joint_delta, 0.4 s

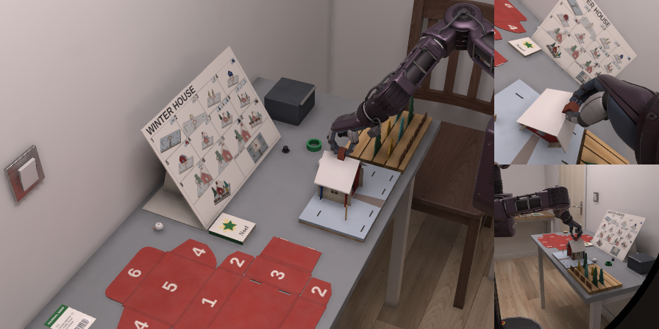R joints 104 21 -110 117 53 -66 92, 474 48 149, 5 2 -100, 95 30 5, 15, tips 13 25 104, 20 53 105, 5 53 105, -8 35 48, -18 34 44. Torso joints 631. Base. Camera -381 1155 1242, 57 -53 -63, -71 -71 -5

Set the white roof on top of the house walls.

R505498488500496508508485t500502499i500499500m501499499r500499503l501499503
